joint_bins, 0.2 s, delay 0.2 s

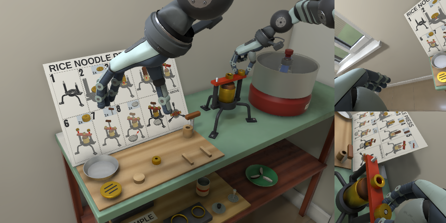R joints 126 52 -61 46 -70 -18 -13, 417 -661 181, 0 0 -100, 100 5 0, 20, tips 13 23 104, 20 56 105, 5 55 104, -9 35 47. L joints 145 -7 56 78 57 -25 -2, 537 -46 355, 0 0 -100, -100 0 0, 81, tips 13 10 103, 18 -89 104, 3 -89 105, -11 -90 102. Torso joints 720. Base. Camera 368 321 582, 26 -81 -52, -95 -32 2

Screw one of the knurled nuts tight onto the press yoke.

136 103 120 173 156 147 138 14 128 128 128 128 128 128 128 129 128 128 128 128 128 128 128 127 128 128 128 255 128 128 128 128 128 128 128 128 128 128 128 128 128 128 128 128
